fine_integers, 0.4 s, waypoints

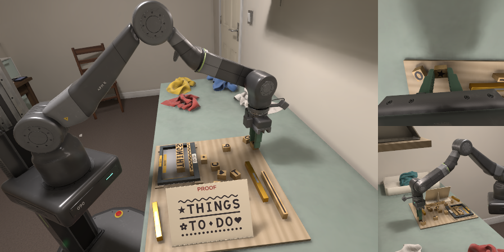R 626 354 44, 0 0 -100, 55 -84 0, 28. Base. Camera 681 -294 519, -38 76 -53, 92 39 -9
62563,35358,4441,30107,8953,-65,2756,0,0,0

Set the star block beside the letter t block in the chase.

58603,31316,8280,28674,12816,27,2543,-4,0,1
